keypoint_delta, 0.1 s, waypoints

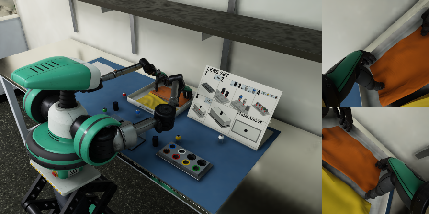R 119 885 1397, -3 100 1, 57 1 82, 93, tips 15 -7 124, 21 100 125, 4 101 125, -13 101 122, -27 97 106. L 4 885 1562, 6 100 0, -75 5 -66, 76, tips 15 -2 124, 21 -92 125, 4 -92 125, -13 -93 122, -28 -94 107. Base. Camera 906, 0 55 83, 100 0 0

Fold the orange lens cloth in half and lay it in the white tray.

R500492503503500503497500493t500505501i500498500m500499500r500495500l499499501 L501492501505500505499500499t501497500i500501500m500500500r500501500l500500500 B500499500
